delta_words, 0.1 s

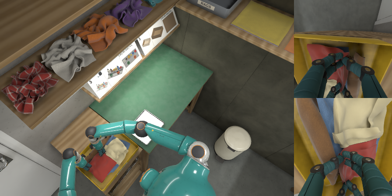R -290 1364 389, 6 98 -21, 73 -19 -66, 0, tips 0 -6 144, 12 6 145, -12 9 146. L -361 1362 299, 20 98 -4, -77 18 62, 0, tips 0 6 145, 12 -7 147, -12 -5 147. Base. Camera 1422, 1 86 51, 100 -1 0

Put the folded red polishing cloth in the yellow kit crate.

R left 1 down 6 away 1 tipaway 1 tipleft 1t500505498i500497498m500495498 L left 1 down 6 away 1 tipleft 1t500482490i500515493m500516492 B500500500
